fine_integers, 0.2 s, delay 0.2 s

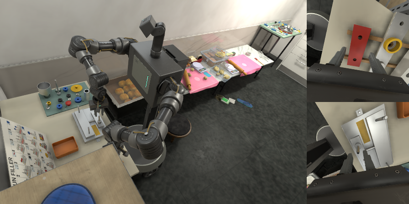R 417 3 134, 0 0 -100, 99 -17 0, 30. L 443 289 54, 0 0 -100, 97 24 0, 67. Base. Camera 684 779 1118, -48 -52 -71, -83 53 17
41651,272,13418,23994,20222,6,3009,44266,28950,5398,-19345,-24700,5,6700,0,0,0

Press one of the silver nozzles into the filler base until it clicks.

41702,283,13831,24016,20272,1,3009,44301,28950,5358,-19344,-24698,5,6700,-16,-2,4
